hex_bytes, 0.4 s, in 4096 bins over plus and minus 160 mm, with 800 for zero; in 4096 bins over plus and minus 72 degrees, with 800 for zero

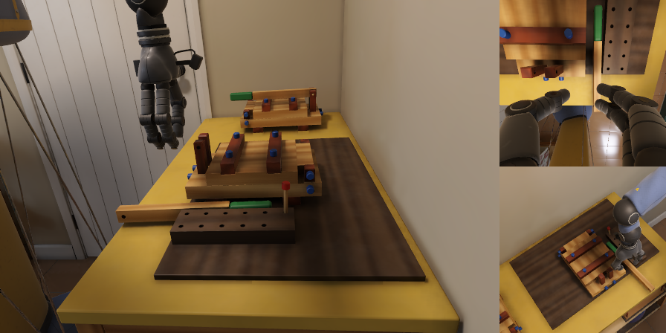R -180 206 672, 1 100 0, -15 0 -99, 45, tips 0 -34 176, 15 34 178, -15 34 178. Base. Camera 394, -3 40 92, 100 8 0

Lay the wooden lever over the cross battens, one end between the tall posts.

7949BB9E680277B7A9C9D80080D80B8007EB8048007F1804800800800
